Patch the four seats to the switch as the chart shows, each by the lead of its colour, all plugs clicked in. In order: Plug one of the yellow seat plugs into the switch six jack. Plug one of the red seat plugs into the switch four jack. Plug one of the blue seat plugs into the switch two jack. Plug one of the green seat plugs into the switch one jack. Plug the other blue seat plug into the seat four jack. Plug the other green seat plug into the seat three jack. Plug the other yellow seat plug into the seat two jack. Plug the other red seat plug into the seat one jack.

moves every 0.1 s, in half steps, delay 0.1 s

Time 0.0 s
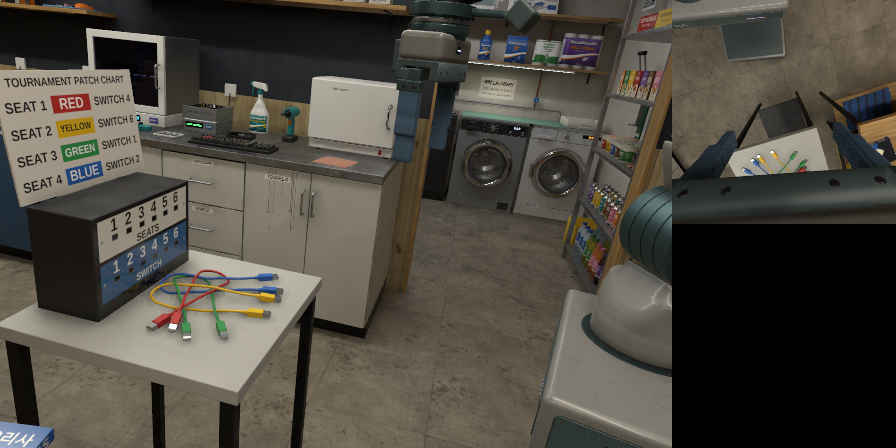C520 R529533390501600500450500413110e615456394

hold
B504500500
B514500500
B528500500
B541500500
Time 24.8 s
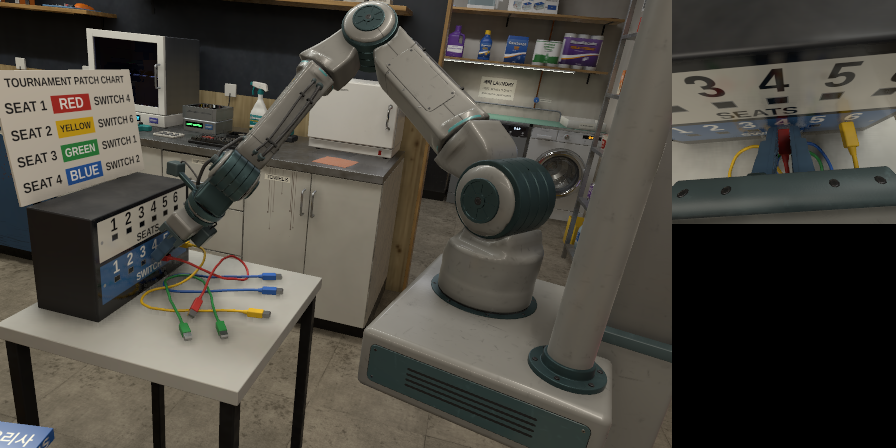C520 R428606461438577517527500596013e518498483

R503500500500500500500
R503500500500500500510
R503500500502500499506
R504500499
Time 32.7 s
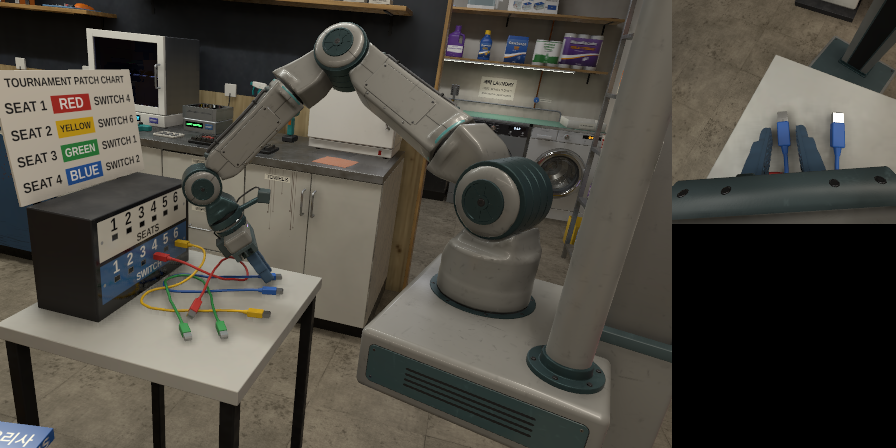C520 R479619476556582513523500403027e508508482

R501502502
hold
R500500503
R498492501500504500500e504502505
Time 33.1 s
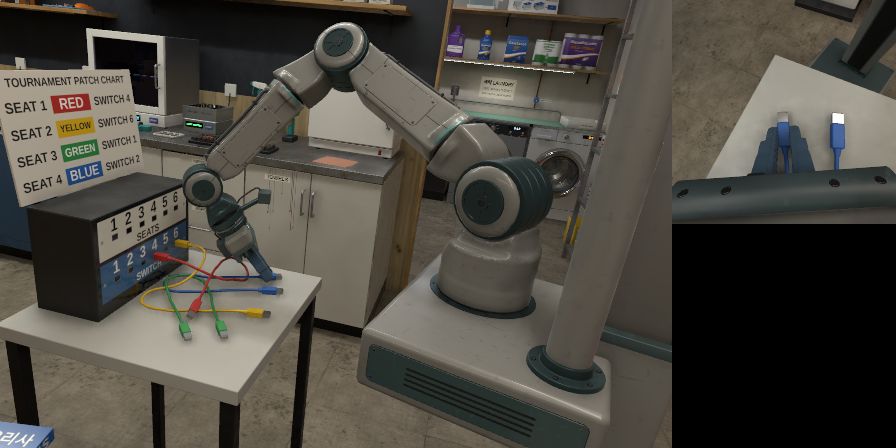C520 R479619476556582513523500403013e508508482

R497482500500508500500e508496504
R494470495500518500500e510490503
R489466489500530500500e508490501
R481470485498546501500e508496507
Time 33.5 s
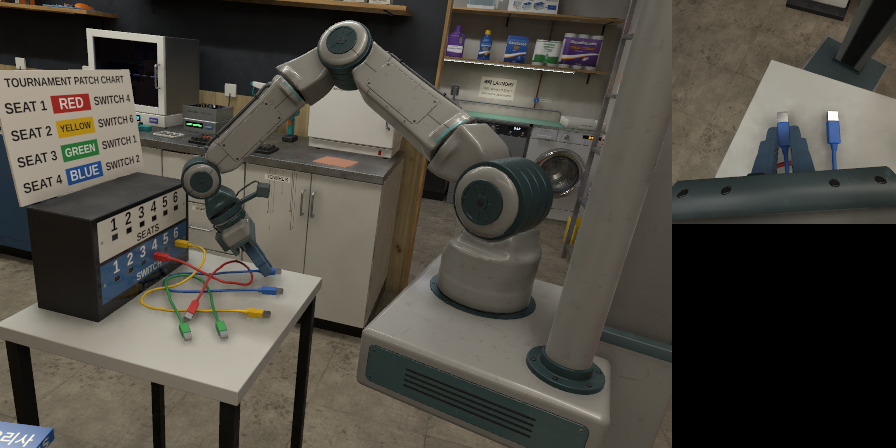C520 R478615475557582508514500401013e509507482

R478476482500558503500e511500511
R473482478500564503500
R472488476498568504500
R469490476498570504500
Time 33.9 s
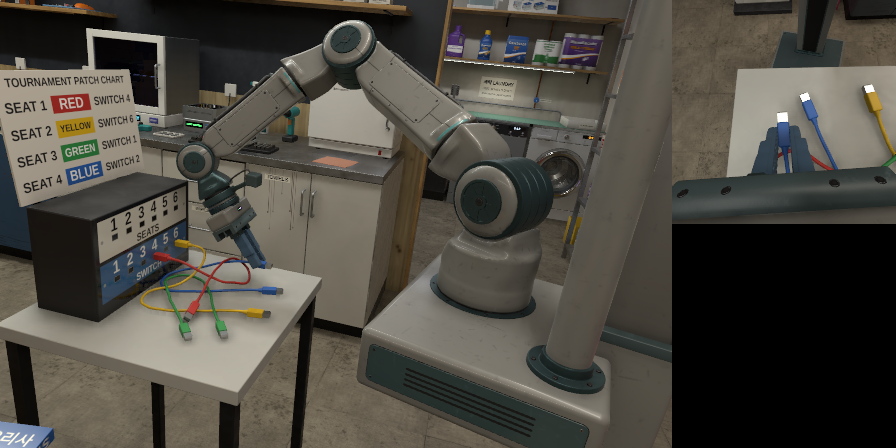C520 R473610471555582485474500403013e511507484

R470490478500570503500
R470490478501570502500e521494514
R472490476502570503500e528486514
R472490476502570503500
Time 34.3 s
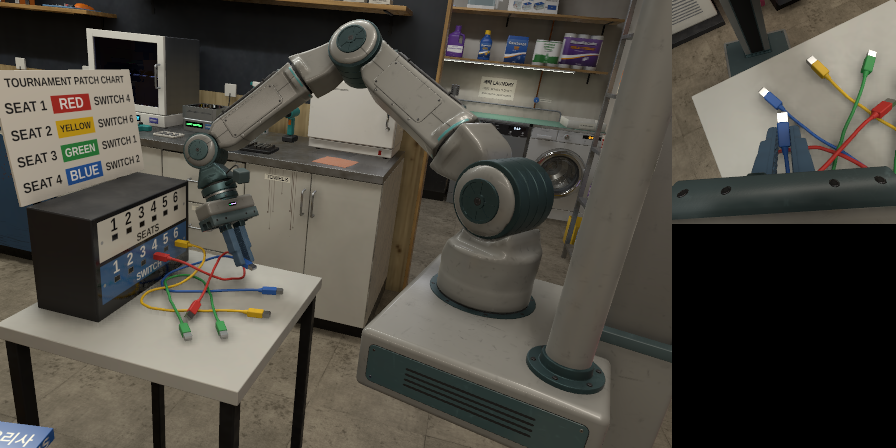C520 R467609466540583462431500427013e514506486

R472488476504570505500
R470490475505570504500
R472490476505570504500
R472490476504570502500
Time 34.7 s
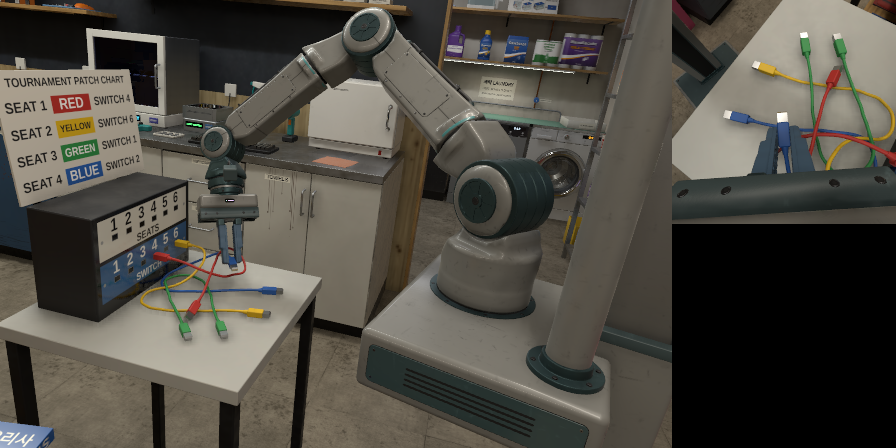C520 R461607461516586451405500469013e520501487

R470488478504570502500e525462486
R470488478504570499500e520462480
R472488476504570499500
R472490476504570499500
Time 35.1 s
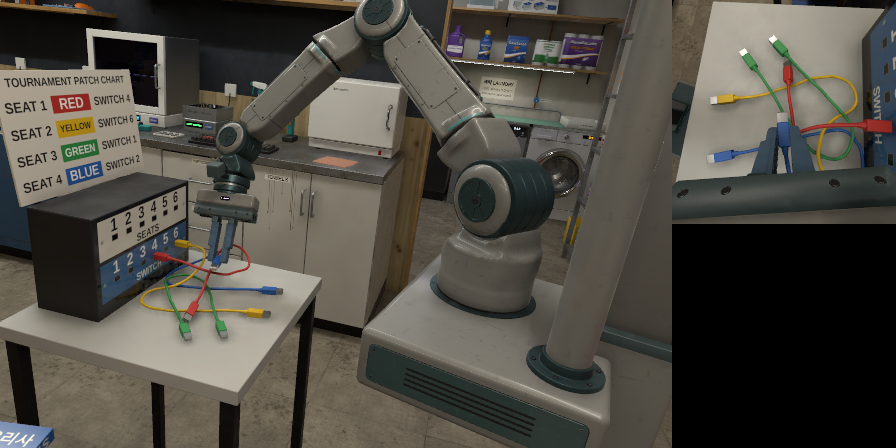C520 R455604457492587452402500518013e524493483

R470490475503568500500
R470492475502568499500
R470494478502570499500
R470496475500570500500
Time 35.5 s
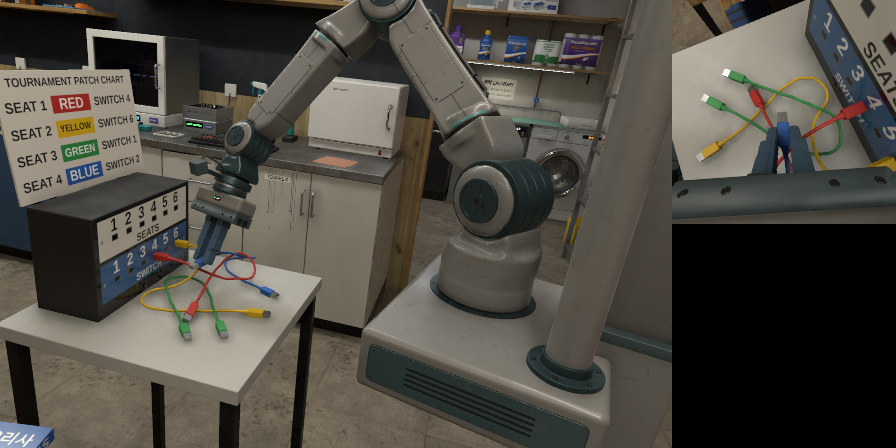C520 R449603452472588463422501562013e525485475

R472498476501570502500
R472500476500570503500
R469500476499570506500
R469502476497570510500
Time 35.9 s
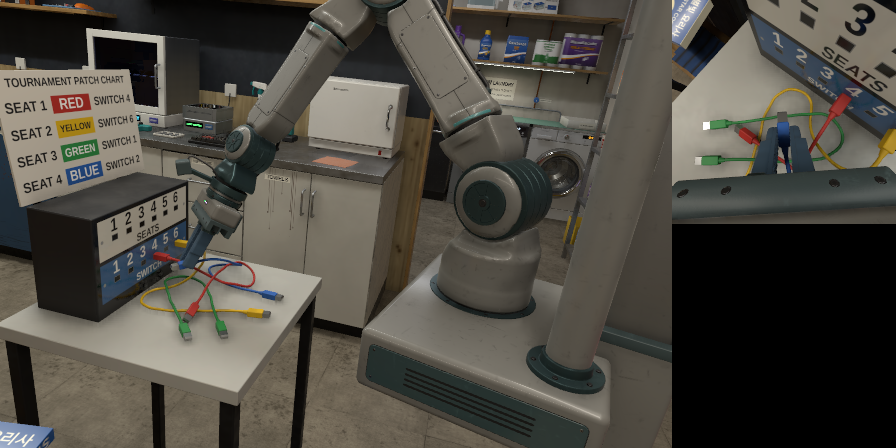C520 R443603447457588481461501592013e522480464

R470504478497568512500
R470508480498564514500e463508463
R465510481501558514500e457514460
R463508485503546513500
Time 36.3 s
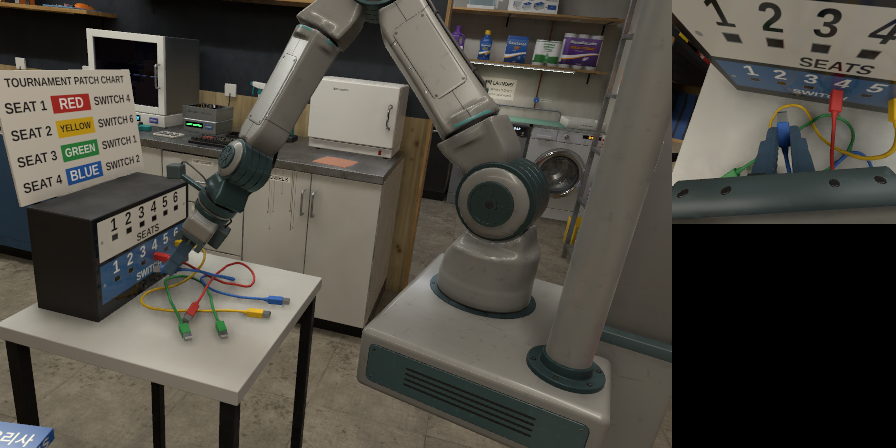C520 R437604443445584503507501600013e516479456

R468508494503532513500
R472506504503516510500
R480506503502506506500
R487502500
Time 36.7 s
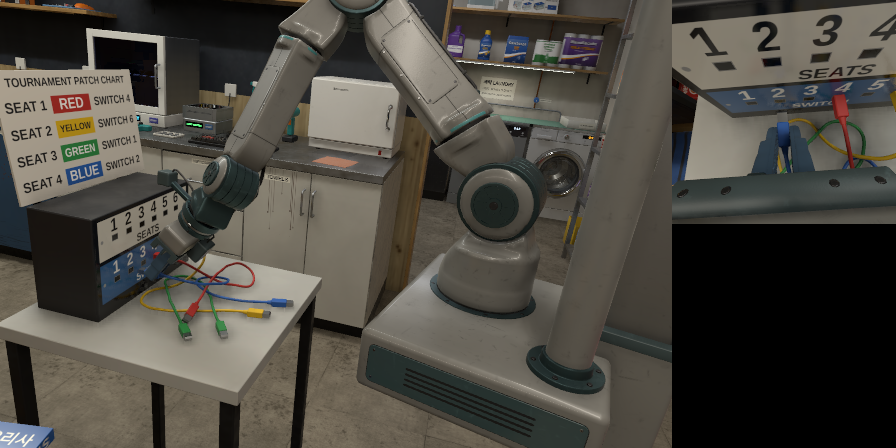C520 R431606442441579516526500596013e509484452

hold
hold
hold
R498500501
R494500502499502496500
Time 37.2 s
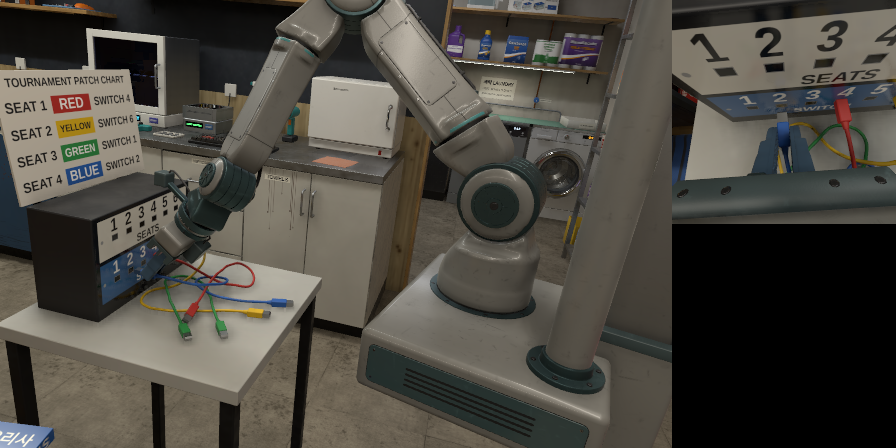C520 R430606442441579516526500596013e508484452

R486502505498502494500
R478500507
R473500508
R473500508
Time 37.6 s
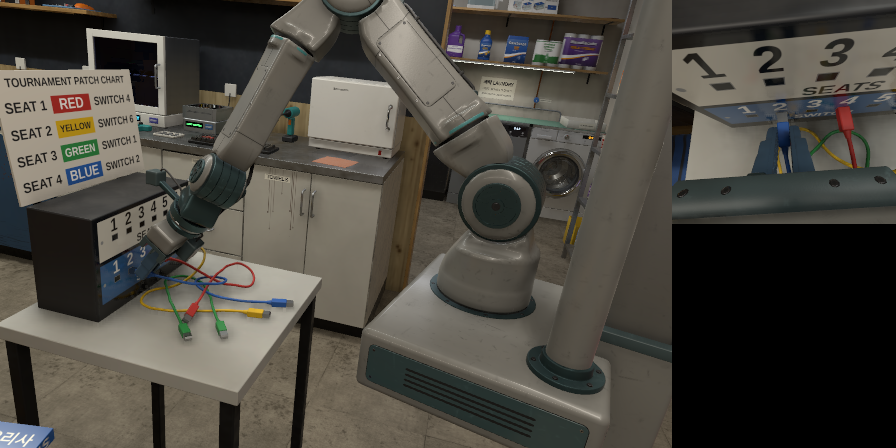C520 R427606442443581515527501596013e507485450

R475500510504502505500
R482500506506502505500
R486500505506500505500
R488500504506500505500
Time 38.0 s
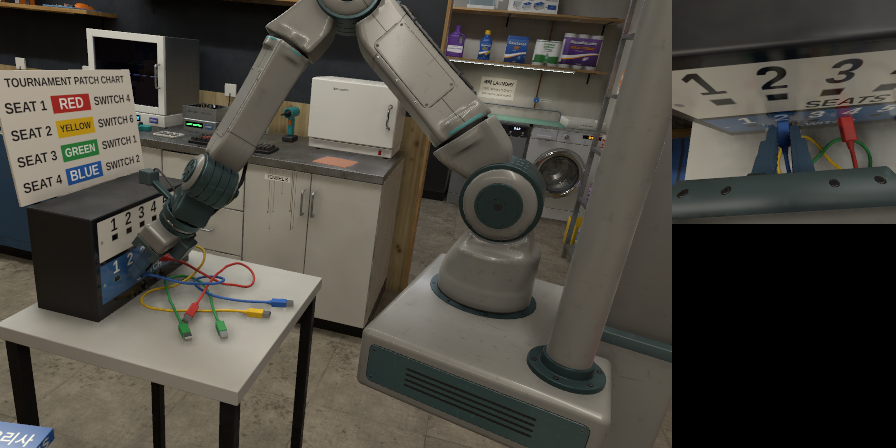C520 R424606443443580517528499596013e505486449

R485500507502500509500
R482500506496500511500
R481500507492500509500
R479498509492500503500
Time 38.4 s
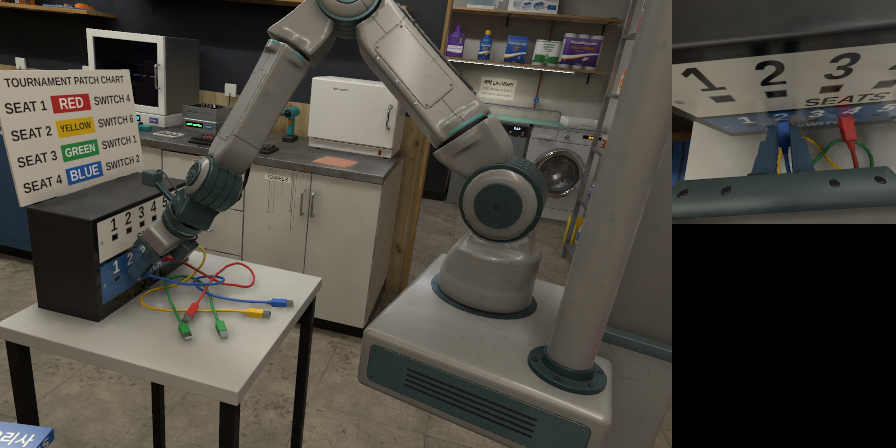C520 R424606443440578516527501596013e505487451

R479498509497500500500
R481498507504500499500
R481498507508502501500
hold
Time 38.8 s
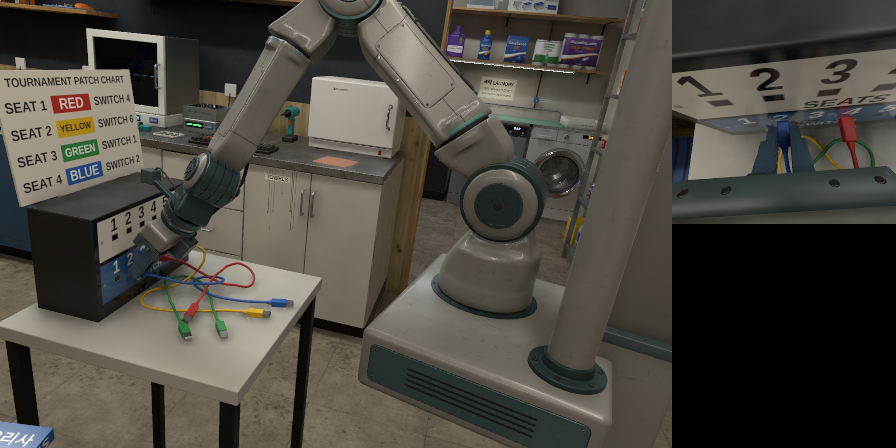C520 R424606443443581515527502596013e505486451

hold
hold
R482498506501500504500
R489500506500500503500
R497500502
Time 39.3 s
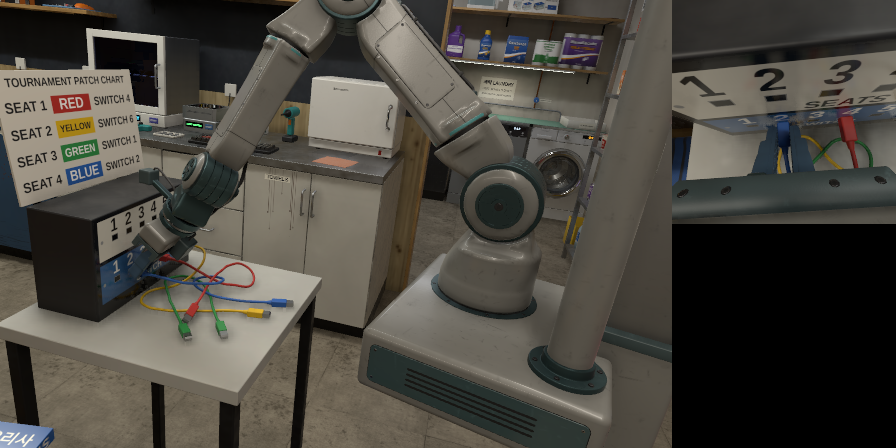C520 R424606443443581516527501596013e505486449

R501500502501500502500
R501500502500500500511
R503494500
R504486499
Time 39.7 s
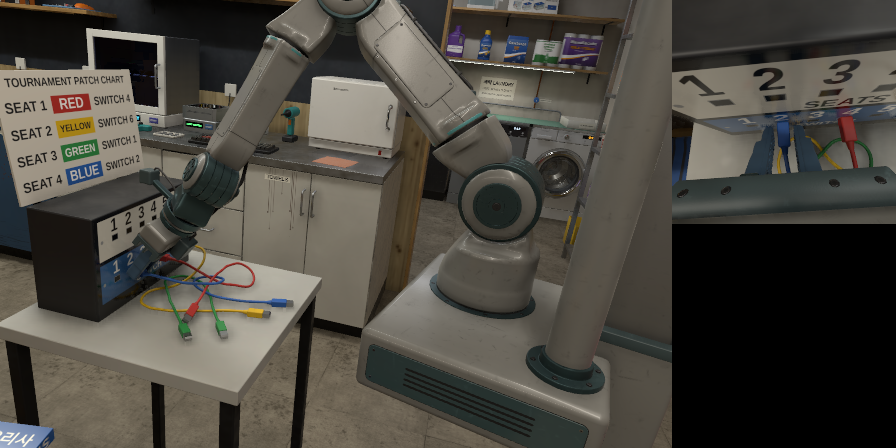C520 R424606443443581515527501596024e505485450

R512476496502498499500
R519470493499494496500
R527468489500484490500
R530474487498474484500
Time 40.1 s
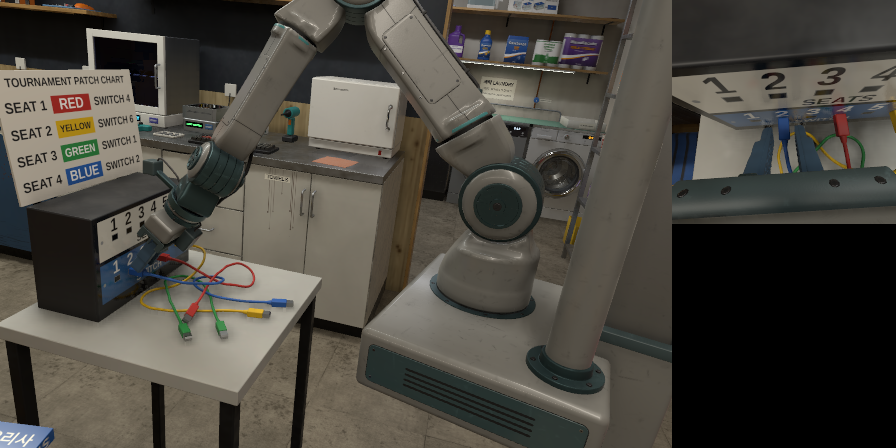C520 R427601442444582514525501597024e509481447

R525484486498468484500
R517494489497468487500
R512502493499468488500
R511502491500466490500
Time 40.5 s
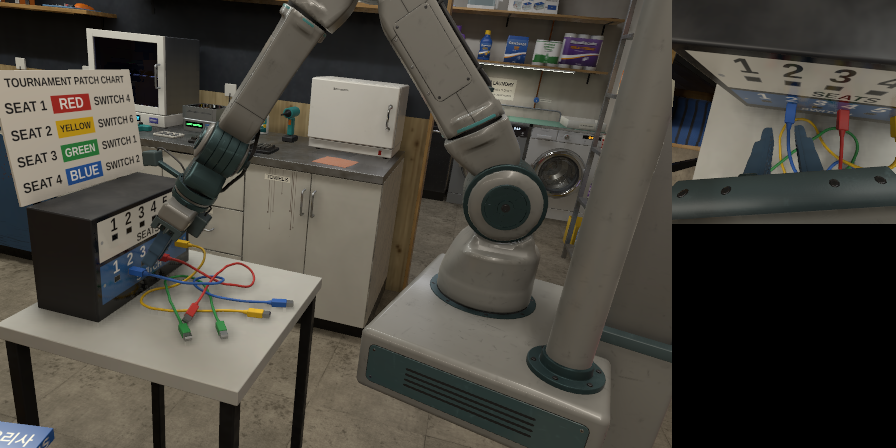C520 R432598440451587501503500600024e513476437

R514504489501454489500
R519508488503442488500
R519510488503434490500
R517510487502432496500
